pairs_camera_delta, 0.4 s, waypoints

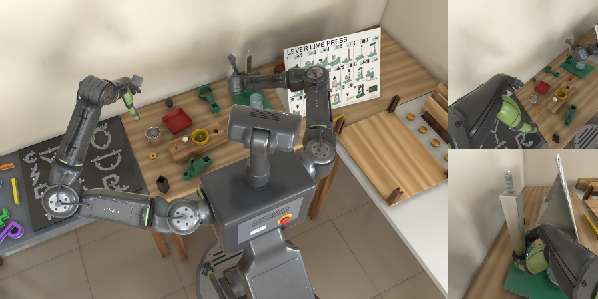R 103 -295 1649, -17 -5 98, 95 -28 15, 25, tips 15 25 124, 24 65 125, 6 65 125, -10 43 56, -22 42 51. L -269 -140 1188, 27 50 82, 14 83 -55, 94, tips 15 6 124, 21 -102 125, 4 -103 125, -12 -101 122, -27 -95 107. Base. Camera 1309, -3 -56 -83

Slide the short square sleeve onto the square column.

R: position x=+0 y=-1 z=+0 grip=+14 thumb thumb_x=+0 thumb_y=-10 thumb_z=+0 index index_x=+0 index_y=+10 index_z=+0 middle middle_x=+0 middle_y=+10 middle_z=+0 ring ring_x=+0 ring_y=-1 ring_z=+2 little little_x=+1 little_y=-1 little_z=+1 | L: position x=+37 y=-14 z=+81 rotation rx=+4.0 ry=+0.9 rz=+13.8 grip=-44 thumb thumb_x=+0 thumb_y=-25 thumb_z=+0 index index_x=+0 index_y=+22 index_z=+0 middle middle_x=+0 middle_y=+21 middle_z=+0 ring ring_x=+0 ring_y=+21 ring_z=+0 little little_x=-1 little_y=+16 little_z=+2 | base forward=+0 left=+0 turn_left=+0.0
